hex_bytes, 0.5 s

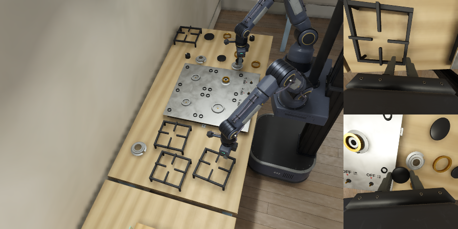R 279 1247 1322, 1 100 1, 7 -1 100, 46. L 126 1262 677, 0 100 0, 44 0 90, 26. Base. Camera 2180, -9 80 60, 99 12 0

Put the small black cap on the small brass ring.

B4D397842800800800B83800800800800800800C31800800800
